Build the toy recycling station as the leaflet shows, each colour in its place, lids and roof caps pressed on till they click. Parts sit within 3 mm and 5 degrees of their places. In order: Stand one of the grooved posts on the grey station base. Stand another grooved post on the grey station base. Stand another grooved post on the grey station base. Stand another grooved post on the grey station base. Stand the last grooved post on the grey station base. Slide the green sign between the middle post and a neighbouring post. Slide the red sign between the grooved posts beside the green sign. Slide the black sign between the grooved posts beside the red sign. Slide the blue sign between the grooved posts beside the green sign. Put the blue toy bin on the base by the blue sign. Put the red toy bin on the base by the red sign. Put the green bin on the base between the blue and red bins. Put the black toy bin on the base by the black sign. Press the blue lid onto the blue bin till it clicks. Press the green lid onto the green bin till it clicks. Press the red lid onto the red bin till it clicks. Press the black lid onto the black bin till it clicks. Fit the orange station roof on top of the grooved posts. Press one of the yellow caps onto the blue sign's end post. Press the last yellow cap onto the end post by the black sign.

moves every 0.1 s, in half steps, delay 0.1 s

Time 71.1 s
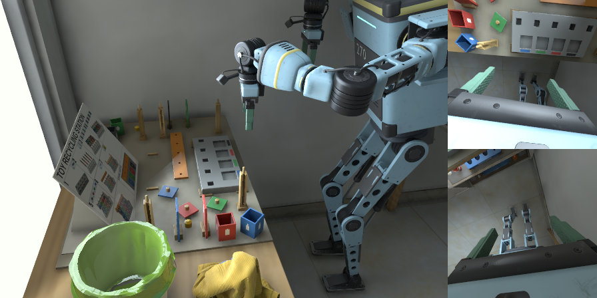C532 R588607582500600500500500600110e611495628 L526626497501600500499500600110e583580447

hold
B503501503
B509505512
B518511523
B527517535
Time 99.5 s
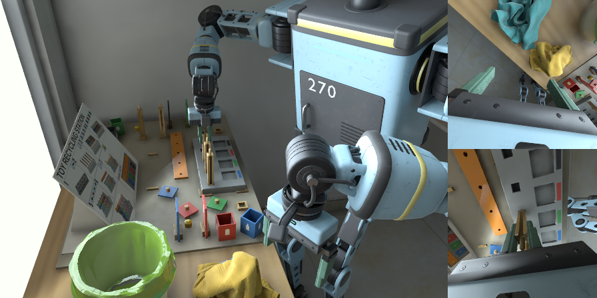C532 R490662523500600501599500515019e498572591 L537626358501600501436500577110e613581356

hold
hold
hold
R500486500
R500470503
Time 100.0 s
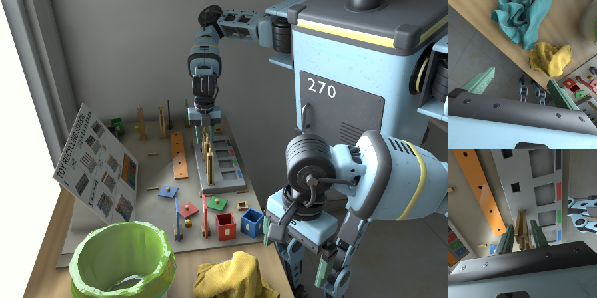C532 R490662523500600501599500515034e498572591 L537626358501600501436500577110e613581356

R500448503
R501432501
R494434505
R487446515499500499508
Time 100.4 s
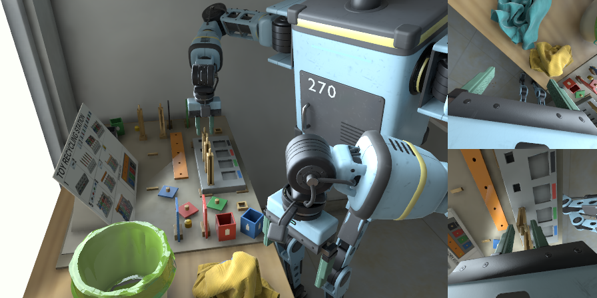C532 R490649523500600500599500515034e504570596 L537626358501600501436500577110e613581356

R470464535
R450482559
R439492572e544498530
R430496580e540500526
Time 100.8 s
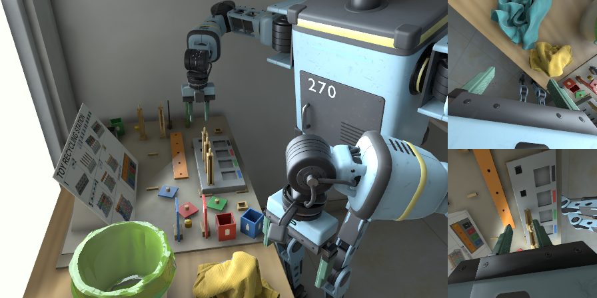C532 R482642533500600499599500515042e513569602 L537626358501600501436500577110e613581356

R428498582e528498515
R428500582e521502511
R428500582e515504508
R427500583501500501500
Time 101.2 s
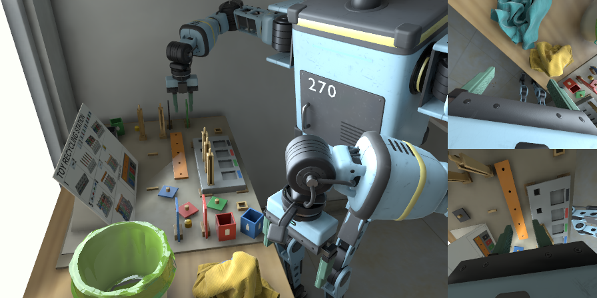C532 R468642548501600499599499515042e517569605 L537627358501600501436500577110e613581356

R427502583
R428506582
R434508573
R446508563
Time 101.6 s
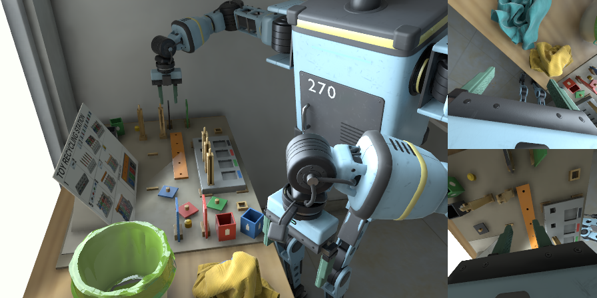C532 R450643569501600499599499515042e515568604 L537626358501600501436500576110e613581356

R464512544
R479516524
R490514509
R496506504
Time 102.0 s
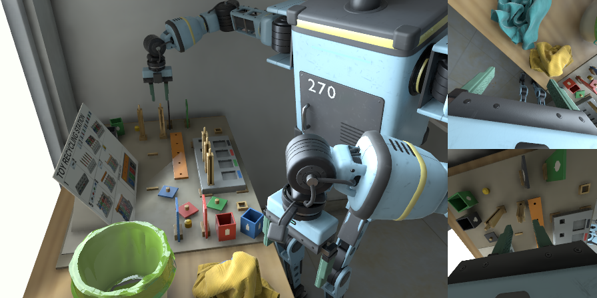C532 R443646577501600499599499515042e512569602 L537626358501600501436500577110e613581356

R499502501
hold
hold
R501512501
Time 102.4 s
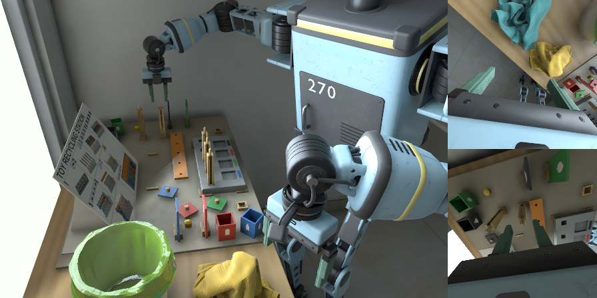C532 R443646577500600500599500515042e512569602 L537626358501600501436500577110e613581356

R501526501
R501544501
R501558501
R500558500
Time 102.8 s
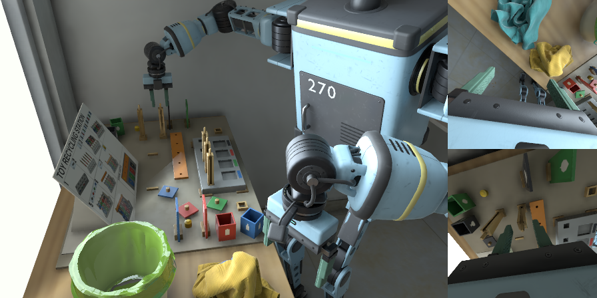C532 R443655578500600500599500515042e509569600 L537626358501600501436500577110e613581356

R500550500
R500538500
R500524500
R500512500
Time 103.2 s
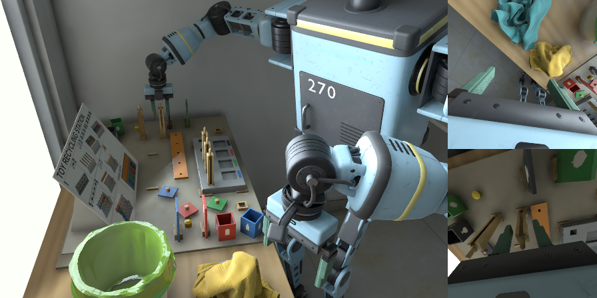C532 R443664578500600500599500515042e506570598 L537626358501600501436500577110e613581356

hold
hold
R500500500500500500460
R500500500500500500460
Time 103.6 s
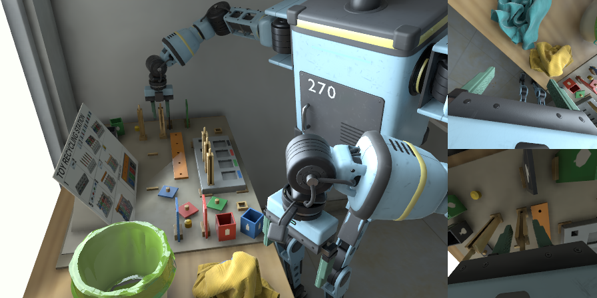C532 R443664578500600500599500515035e506570597 L537626358501600501436500577110e613581356

R500500500500500500465
hold
hold
hold
R501484501
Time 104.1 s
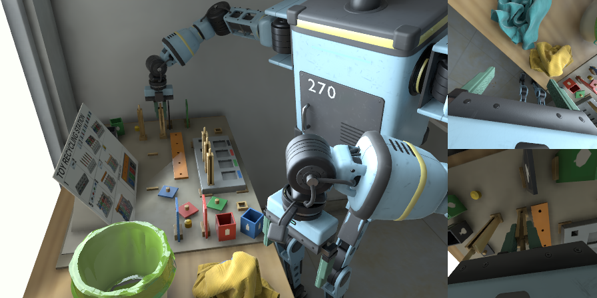C532 R443664578500600500599500515019e506570597 L537626358501600501436500577110e613581356

R503470500e519500515
R515464489e526502520
R529464476500500500500
R549468458
